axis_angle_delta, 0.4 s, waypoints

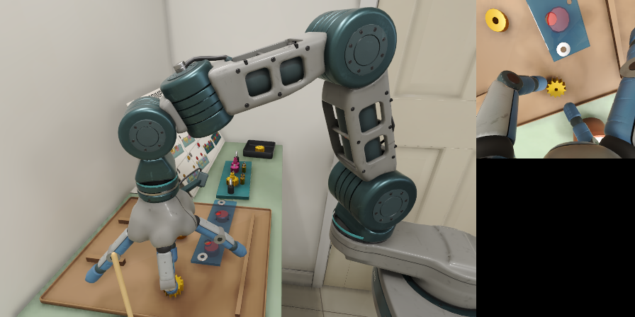R 560 131 853, 0 0 -100, -41 91 0, 44, tips 0 -31 158, 124 0 138, 0 32 157, -124 0 138. Base. Camera 377 440 1232, 18 -88 -44, -98 -20 0

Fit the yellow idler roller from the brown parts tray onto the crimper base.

position: -0.1 0.2 -1.0; rotation: 0.00 0.00 -1.00 5.0; gripper: 4.4; thumb: 0.0 0.0 0.0; index: 0.0 0.0 0.0; middle: 0.0 0.1 0.0; ring: 0.0 0.0 0.0
base: 0.0 0.0 0.0
